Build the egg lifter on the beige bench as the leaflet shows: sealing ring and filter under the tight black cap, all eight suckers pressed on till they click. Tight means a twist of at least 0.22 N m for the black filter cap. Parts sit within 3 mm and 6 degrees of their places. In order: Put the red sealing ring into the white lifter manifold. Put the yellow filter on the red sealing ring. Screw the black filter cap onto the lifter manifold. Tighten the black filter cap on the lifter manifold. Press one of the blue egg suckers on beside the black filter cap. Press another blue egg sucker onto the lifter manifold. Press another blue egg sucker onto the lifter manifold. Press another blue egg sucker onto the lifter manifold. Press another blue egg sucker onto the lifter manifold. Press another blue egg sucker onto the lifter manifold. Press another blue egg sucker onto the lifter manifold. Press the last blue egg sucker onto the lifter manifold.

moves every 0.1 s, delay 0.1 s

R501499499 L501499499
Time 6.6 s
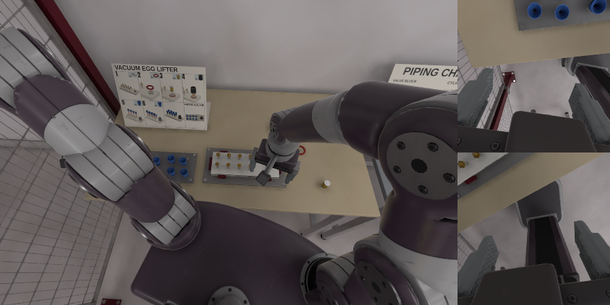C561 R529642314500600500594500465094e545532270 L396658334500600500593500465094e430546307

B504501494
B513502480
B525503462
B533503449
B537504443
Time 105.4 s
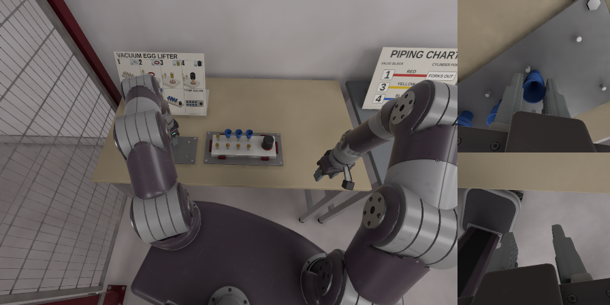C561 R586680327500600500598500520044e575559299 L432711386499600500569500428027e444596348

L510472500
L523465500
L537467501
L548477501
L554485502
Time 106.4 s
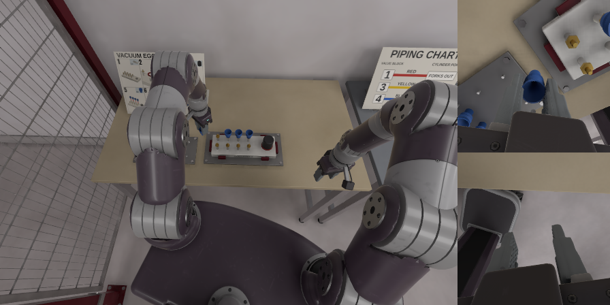C561 R586680327500600500598500520044e575559299 L472691389499600500568501427027e468579346

L534493501
L524495501
L515496500
hold
L501499499500500500496
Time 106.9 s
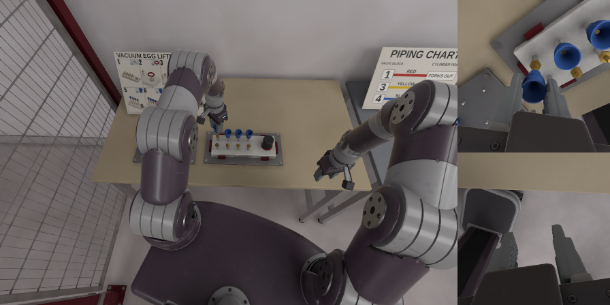C561 R586680327500600500598500520044e575559299 L486689390500600500568500427029e478578345

L500499499500500500508
hold
L500499499500500500506
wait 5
L499499498
hold
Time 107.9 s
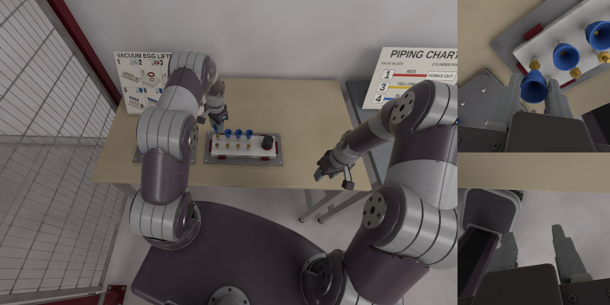C561 R586680327500600500598500520044e575559300 L486689390499600500568500427031e478578346

hold
hold
L500504499500500500490
L500508499
L499510499
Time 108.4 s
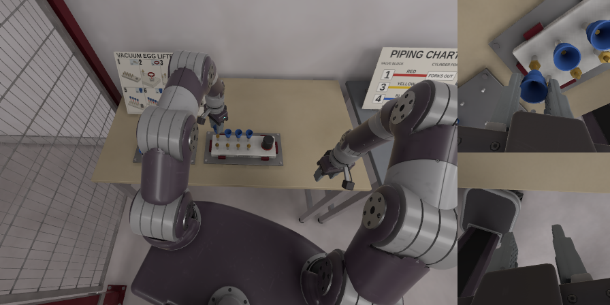C561 R586680327500600500598500520044e575559300 L485691390499600500568500427031e478580346

L499509499
L500509499
L500509499
L500509499
L500510499
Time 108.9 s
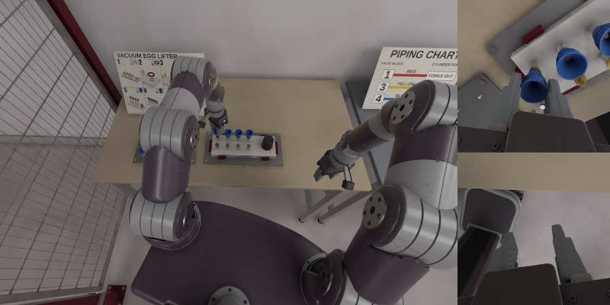C561 R586680327500600500598500520044e575559300 L485695390500600500568500427031e478583347

L500509499
L499509499
L499510499
hold
hold
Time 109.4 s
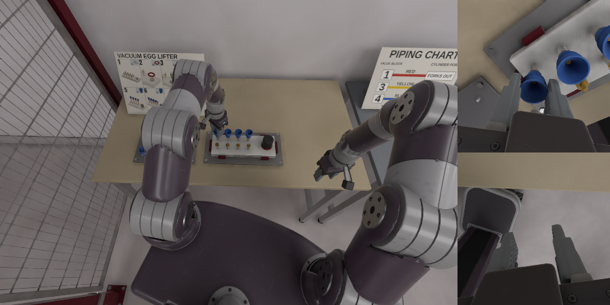C561 R586680328500600500598500520044e575559301 L485697391499600501568501427031e478586350

L499503499
L499498499
L499497499
hold
hold
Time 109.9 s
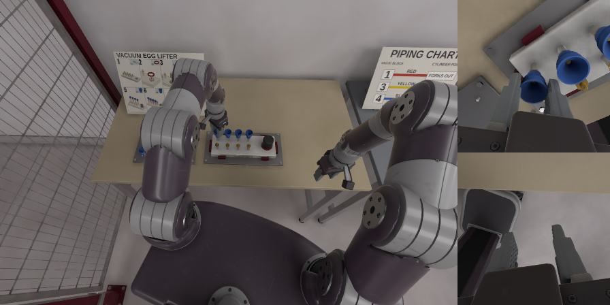C561 R586680327500600500598500520044e575559299 L485697390499600500568500427031e478585347

hold
hold
L499497499500500500510
L499497499500500500509
hold
hold
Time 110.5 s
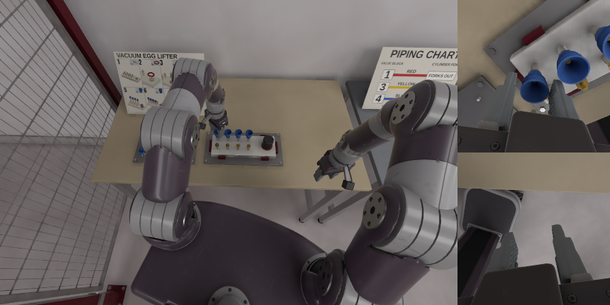C561 R586680327500600500598500520044e575559299 L485697390499600500568501427040e478584348

L500497499
L500488499
L498477499
L486470498
L472470496500499500500
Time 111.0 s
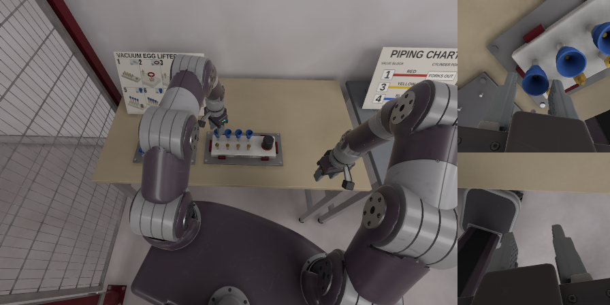C561 R586680327500600500598500520044e575559299 L485692390499600500568501427040e478581346

L459486494
L450503494499498500500
L446512494499498500500
L446514495500498500500
L447514494
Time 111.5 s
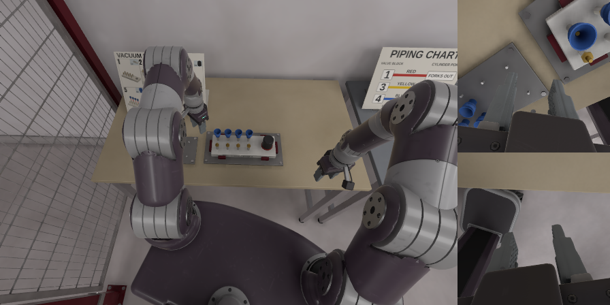C561 R586680327500600500598500520044e575559300 L461688388500600500570500429040e461576345

L446514493500498501500
L446514494
L447514494500498501500
L447514494
L448514494501499501500
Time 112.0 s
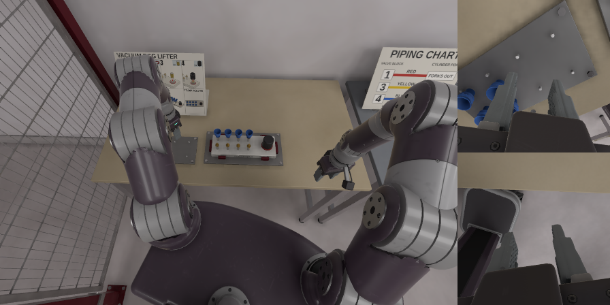C561 R586680327500600500598500520044e575559300 L433696385500600499572499431040e443584345

L457512495501499501500
L470507496
L484503497500499501500
hold
hold
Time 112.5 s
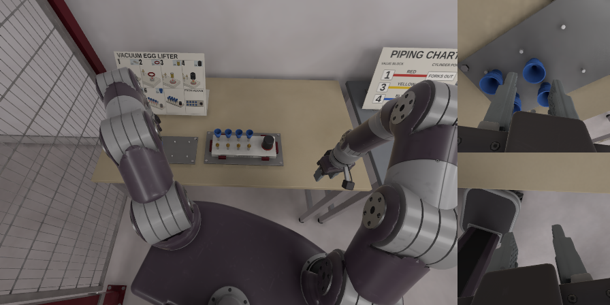C561 R586680327500600500598500520044e576559300 L416700383500600500573500432040e435589344

hold
hold
hold
L500509499
L501519499
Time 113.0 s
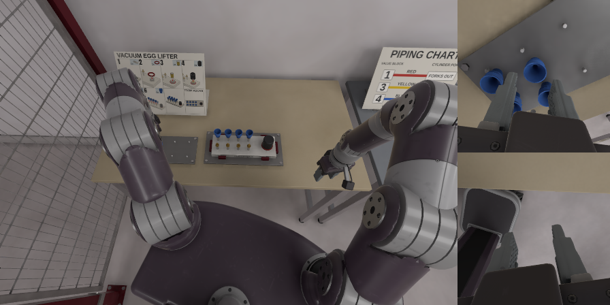C561 R586680327500600500598500520044e576559300 L416702383499600500573500432040e435591344

L501520499
L500515499
L500512499501500500500
L501511498
L501506499
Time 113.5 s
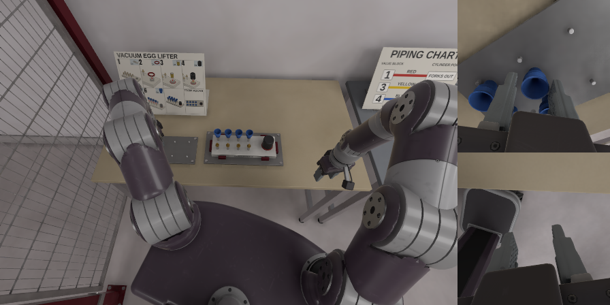C561 R586680327500600500598500520044e576559300 L416711383500600500573500432040e434598345

hold
hold
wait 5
L501498499500500500487
hold
hold
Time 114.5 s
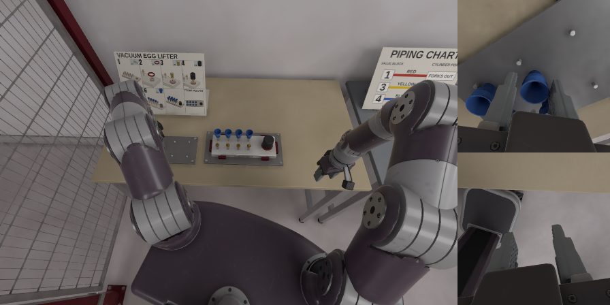C561 R586680327500600500598500520044e576559300 L416712383500600500573500432030e434599345

hold
hold
hold
L501493499
L502482499
L511471498
